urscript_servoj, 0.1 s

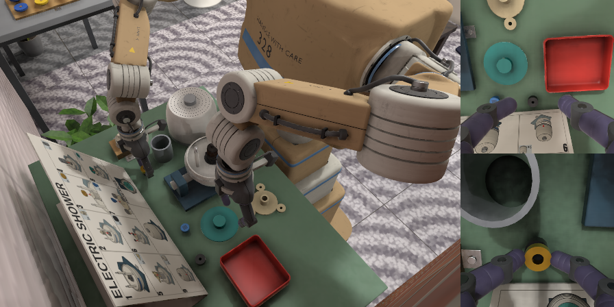R joints 101 -2 -127 69 -58 21 75, 451 -108 30, 0 0 -100, 1 100 0, 22, tips 0 -19 146, 0 19 146. L joints 125 24 -115 111 -70 24 84, 371 201 185, 0 0 -100, 1 100 0, 39, tips 0 28 146, 0 -27 147. Torso joints 462. Base. Camera 565 477 831, -33 -49 -80, -83 56 0
servoj([1.7548, -0.0432, -2.2114, 1.1983, -1.0054, 0.3643, 1.3036]) # right
rq_move(211) # right
set_thumb([0.000, -0.019, 0.146]) # right
set_index([0.000, 0.019, 0.146]) # right
servoj([2.1868, 0.4208, -2.0081, 1.9337, -1.2164, 0.4274, 1.4670]) # left
rq_move(176) # left
set_thumb([0.000, 0.028, 0.146]) # left
set_index([0.000, -0.027, 0.147]) # left
set_torso([0.462])
set_base([0.000, 0.000, 0.0000])

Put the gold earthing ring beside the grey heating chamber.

servoj([1.7446, -0.0431, -2.2143, 1.1963, -0.9987, 0.3538, 1.3035]) # right
rq_move(240) # right
set_thumb([0.000, -0.015, 0.144]) # right
set_index([0.000, 0.013, 0.144]) # right
rq_move(177) # left
